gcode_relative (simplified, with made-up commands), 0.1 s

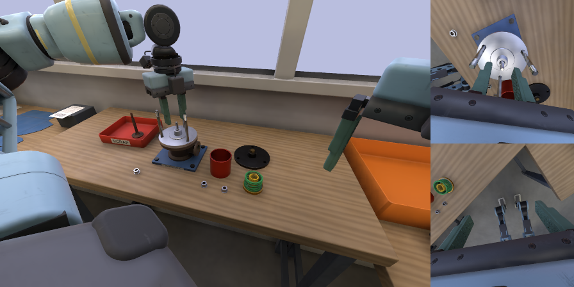R 432 17 207, 0 0 -100, 0 -100 0, 110. L 425 448 137, 0 -1 -100, 99 -10 0, 36. Camera 203 63 356, 57 58 -58, 71 -70 0

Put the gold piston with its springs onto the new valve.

T2 G91 G1 X1.2 Y-5.5 Z15.8
